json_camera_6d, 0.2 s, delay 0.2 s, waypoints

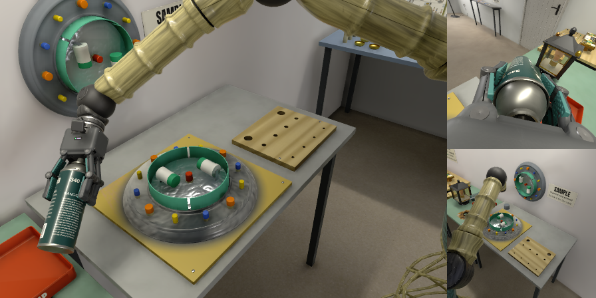R -313 94 729, -6 88 -47, -98 3 18, 64. Base. Camera 691, -3 -81 -59
{"arm": {"position": [-0.313, 0.094, 0.729], "rotation": [-0.174, -0.469, -0.866, -0.983, 0.025, 0.184], "gripper": 0.064}, "base": [0.000, 0.000, 0.000]}

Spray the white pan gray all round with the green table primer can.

{"arm": {"position": [-0.325, 0.077, 0.748], "rotation": [-0.183, -0.496, -0.849, -0.976, -0.011, 0.217], "gripper": 0.055}, "base": [0.000, 0.000, 0.000]}
